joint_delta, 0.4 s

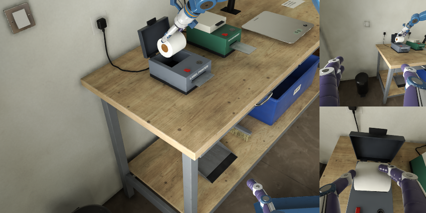R joints 153 15 79 -50 -45 143, 685 -438 1099, 47 -44 -77, -61 -79 8, 64, tips 0 -47 145, 12 21 144, -12 47 147. L joints 167 59 93 30 -50 -15, 605 322 1128, 57 -80 -18, -82 -57 -4, 126, tips 0 75 145, 12 -74 147, -12 -74 147. Torso joints 630. Camera 701 655 1680, 4 -75 -66, -100 1 -7

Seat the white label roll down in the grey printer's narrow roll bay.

R491507493484495516485t500520498i500500500m500473497 L500501501500501500500
